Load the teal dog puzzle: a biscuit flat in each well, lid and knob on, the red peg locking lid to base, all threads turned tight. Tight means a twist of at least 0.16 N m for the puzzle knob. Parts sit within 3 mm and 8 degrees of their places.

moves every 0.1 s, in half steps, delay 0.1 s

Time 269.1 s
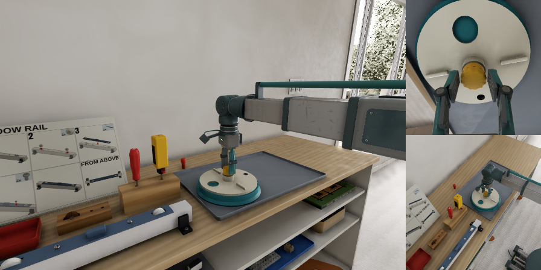C514 R523576428500600501454500589045e537519406

R500500502500352500500
R500500502500352500500
R500500500500352500500
R500500500500352500500
R500500500500350500500
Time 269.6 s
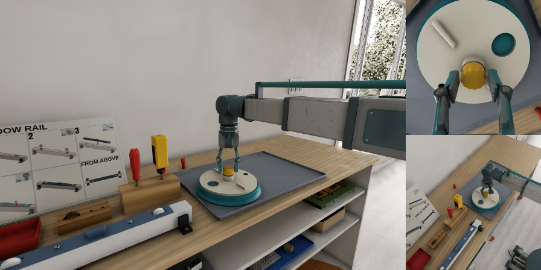C514 R523576428500600500400500497045e537519407

R500500500500350500500
R500500500500352500500
R500500500500352500500
R500500500500352500500
R500500500500352500500
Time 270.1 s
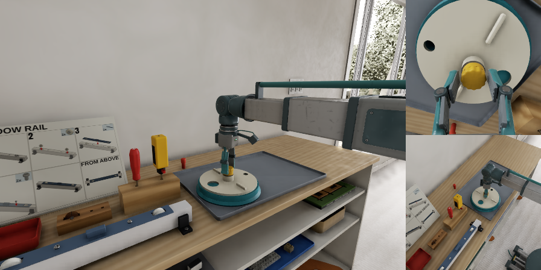C514 R523576428500600500460500408045e537519407

R500500500500352500500
R500500500500352500500
R500500500500352500500
R500500500500352500500
R500500500500352500500
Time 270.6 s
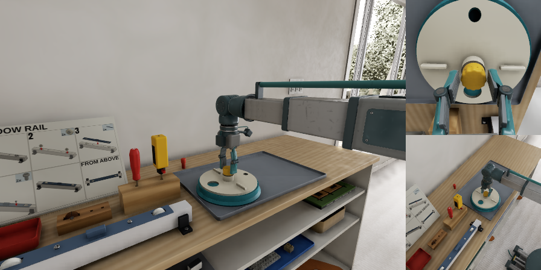C514 R523576428500600500565500424045e537519407

R500500500500352500500
R500500500500352500500
R500500500500378500500
R500500500500426500500
hold
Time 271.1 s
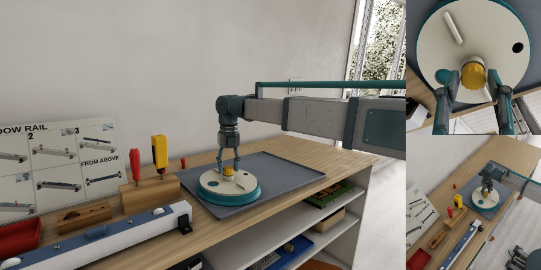C514 R523576428500600500597500522045e537519407

R500500500500492500500
hold
hold
hold
R500500500500500500460
R500500500500500500460
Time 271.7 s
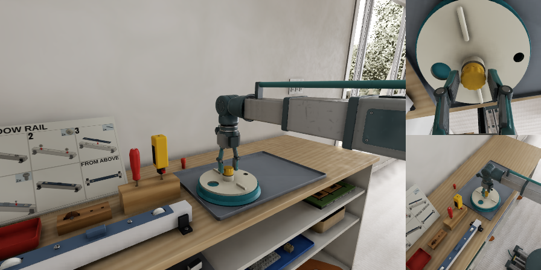C514 R523576428500600500593500536045e537519407

R500500500500500500460
R500500500500500500463
hold
hold
R500500500500528500500
